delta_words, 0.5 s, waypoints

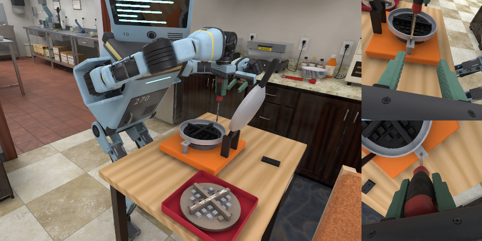R 187 283 920, 4 100 1, -45 0 89, 32. L 285 310 1066, -62 38 -68, -74 0 68, 49. Base. Camera 520, 2 42 91, 100 -5 0

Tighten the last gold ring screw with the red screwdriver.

R left 1 away 1 ccw 65 close 32 L right 0 B500500500
